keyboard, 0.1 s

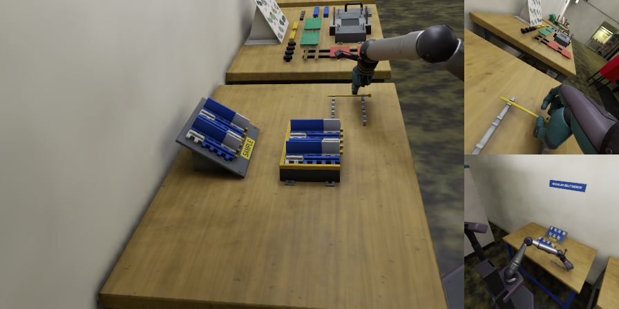R 392 733 1882, -17 98 9, 19 -5 98, 6, tips 17 32 106, 18 62 108, 7 44 74, -10 40 66, -22 39 60. Base. Camera 766, -3 45 89, 100 8 0

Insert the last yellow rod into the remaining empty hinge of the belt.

> f5 x1
